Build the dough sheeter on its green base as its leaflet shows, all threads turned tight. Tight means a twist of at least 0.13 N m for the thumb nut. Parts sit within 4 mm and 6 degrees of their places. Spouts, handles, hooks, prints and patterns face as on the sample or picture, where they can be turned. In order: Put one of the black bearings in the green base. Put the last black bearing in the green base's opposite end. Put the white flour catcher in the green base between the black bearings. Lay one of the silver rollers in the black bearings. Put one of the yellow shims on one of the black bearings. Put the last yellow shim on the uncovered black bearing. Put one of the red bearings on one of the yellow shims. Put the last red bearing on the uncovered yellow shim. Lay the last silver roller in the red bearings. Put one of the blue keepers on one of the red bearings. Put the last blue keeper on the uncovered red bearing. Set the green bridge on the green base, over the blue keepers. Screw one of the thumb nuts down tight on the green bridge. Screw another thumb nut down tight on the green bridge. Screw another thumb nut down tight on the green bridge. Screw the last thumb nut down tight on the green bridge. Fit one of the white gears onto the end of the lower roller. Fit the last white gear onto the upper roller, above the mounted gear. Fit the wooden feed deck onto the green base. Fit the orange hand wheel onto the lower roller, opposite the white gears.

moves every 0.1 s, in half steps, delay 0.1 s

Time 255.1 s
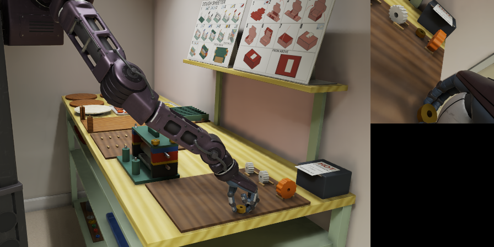C515 R538617464500600500598500521021t513521604i520555605m506555605r492534553l482533548e461534453

R491454510500496500500r500500498
R479436524500488500500t501510498r500500498l500500498
R466426539500480500500m500495498r500500498l500500498
R455424554500474500500t501512497i499494498m500494497r500500498
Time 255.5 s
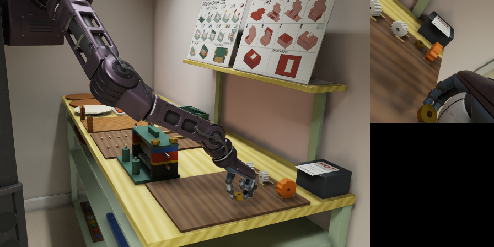C515 R535606467500600500596500527021t513521604i520555605m505554605r492533551l482533546e458531444

R449424561501470501500t501513497i499493498r500500498l500500498
R447424566501470501500r500501498
R447426566500470503500l500501499
R447426566499468501500
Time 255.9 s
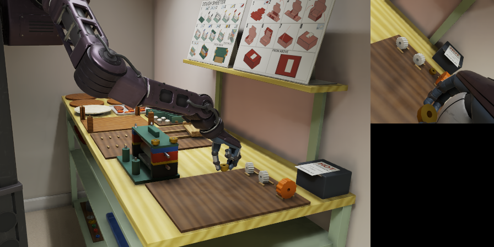C515 R525590479500600500589500546021t513521604i520554605m505554605r492534549l482533544e453524433

R445430566500466500500
R443434567501466501500t500513496r500501499l500501499
R439446575501464501500
R437462580501460501500
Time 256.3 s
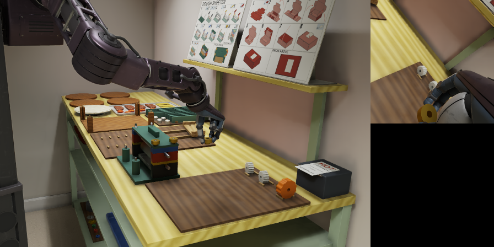C515 R514576493501600499576500566020t513521604i520554605m505554605r492535548l482535543e454516428

R432478584501458501500
R430490585500458503500r499501499
R430498585499458501500
R430500588500456500500
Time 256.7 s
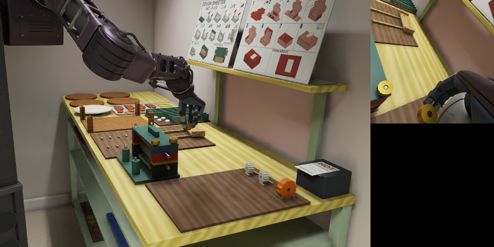C515 R499572510500600499553501585020t512521604i520554605m505554605r492536547l482535543e459515430

R430500588501456501500
R429500587501458501500
R429502587501458501500
R429506587501458501500
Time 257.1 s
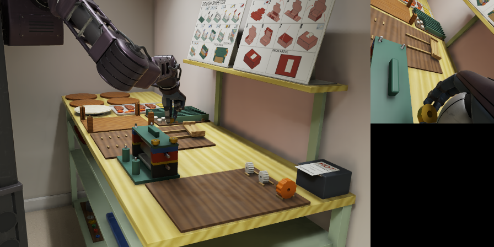C515 R485572527500600499524500597020t512521604i520554605m505554605r491536547l482535543e463521439

R430514585501458501500
R432520584500458500500
R430522582500458500500
R431524581500460500500
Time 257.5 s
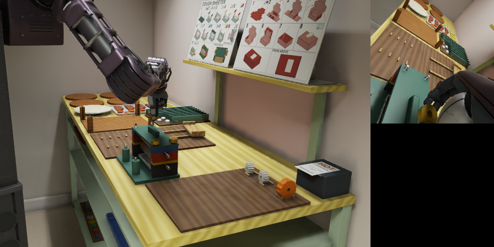C515 R470576545500600500493501600020t512521604i520554605m505554605r491536547l482535543e465532454

R434524578501460501500
R437522575501462501500
R449518561500470500500
R464512543500480500500
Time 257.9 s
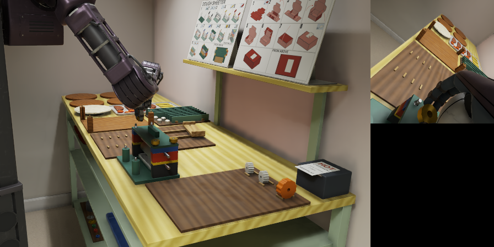C515 R456581561500600500466500594020t512521604i520554605m505554605r491536547l482535543e465539472

R479506524500488500500
hold
hold
hold
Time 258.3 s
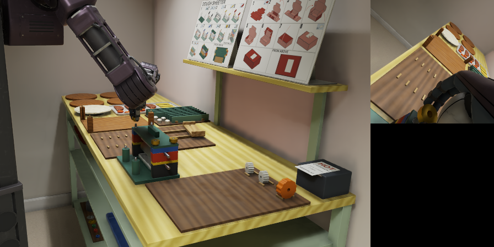C515 R453582565500600499459501591020t512521604i520554605m505554605r491536547l482535543e464540480

R499500501
R499502501
R499506501499500501500
R497510500496500502500
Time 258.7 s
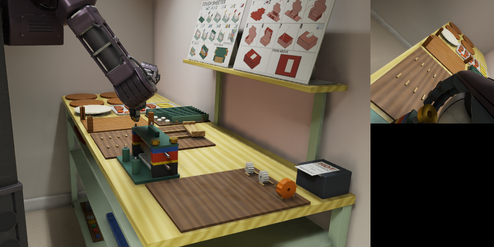C515 R453582565500600500459500591020t512521604i520554605m505554605r491536547l482535543e464540479

R497508500
R497508500
R497508500
R497508500
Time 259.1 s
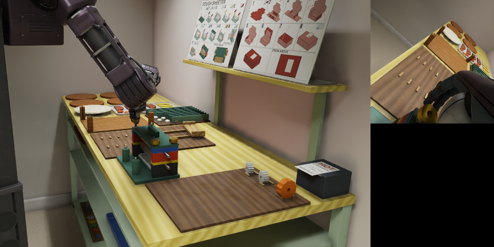C515 R453585565499600498459502591020t512521604i520554605m505554605r491536547l482535543e464540480

R499510501
R499510501
R497508500
R497506500
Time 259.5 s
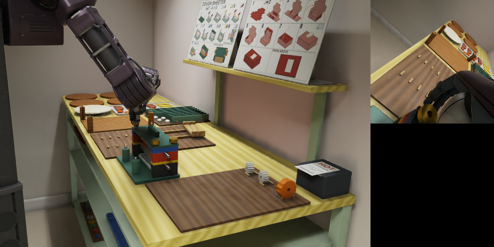C515 R453587565499600498459502591020t512521604i520554605m505554605r491536547l482535543e463541480

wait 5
R499502499
hold
hold
R497500503t501509498i500495499m500495499
R493498507501500499500t500503500i500498500m500498500
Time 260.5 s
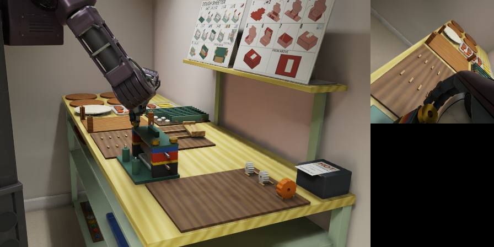C515 R453587565499600498459501591020t512522604i520554605m505555605r491536547l482535543e463541480

R492494512t500499500i500501500m500501500
R491494513504500498500t500498500i500504500m500504500
R481494515t500497499i500507500m500506500
R469496518t501498499i500508500m500508500r500500503l500499503
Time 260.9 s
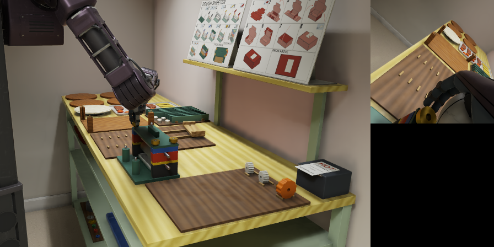C515 R452587566500600499459501591027t512516605i520555605m505555605r491536547l482535543e462541481

R466496526i500506500r500499503
R474496536t502505500r500498506l501498505
R497496543t500508500m501501500r500499503l500500503
R518498543t497508500r500500503l500500502
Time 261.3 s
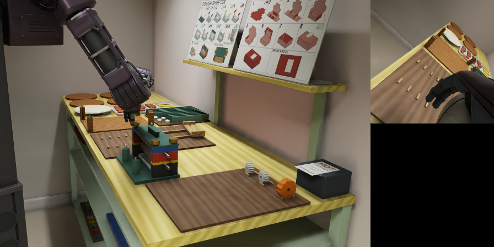C515 R447587571500600500459500591042t516508604i520563605m505563605r491535551l482534546e460543485

R538500526t494507500r500500502l500500501
R548500503t494503500r500499502l500500501
R534500477t497501500r500500502
R510498461500500500500t500498500l501500501e502500464
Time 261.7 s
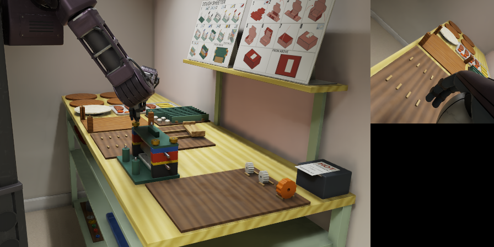C515 R453587576500600500459500591033t513517604i520563605m506563605r491534554l481533548e462542489

R486498464r500500501
R472500475
R465500488
R460500502t505502500
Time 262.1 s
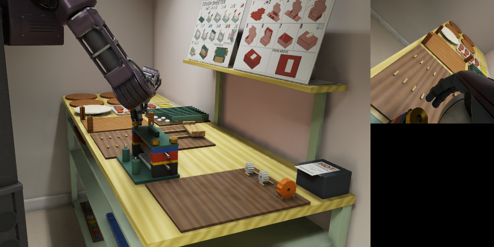C515 R453586569500600500459500591038t508513604i520563605m506563605r491534555l482533549e462542483

R463500521t506505500l500500501
R472500534t505509500
R496500544t501512500
R518500543t498510500
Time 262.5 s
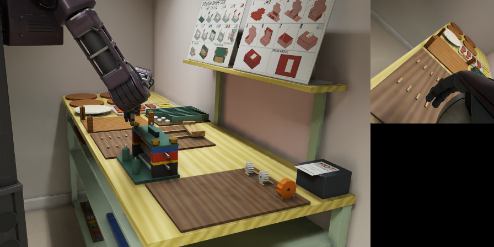C515 R447586571500600500459500591041t516510605i520563605m506563605r491534556l482533550e459544485

R537500525t496506500
R543500500t497500500
R530498475t498497500
R512498462t499496500
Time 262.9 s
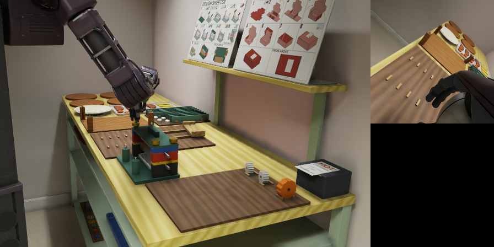C515 R453587576500600500459500591031t514519604i520563605m506563605r491534556l482533550e461542489

R489500464
R473500473
R462500488t503498500
R459500501t504501500
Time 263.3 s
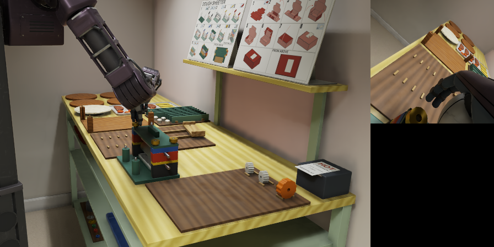C515 R454586569500600500459500591037t509513604i520563605m506563605r491534556l482533550e462542482

R463500521t505505500
R472500534t504509500
R496500544t501511500
R518500543t498509499
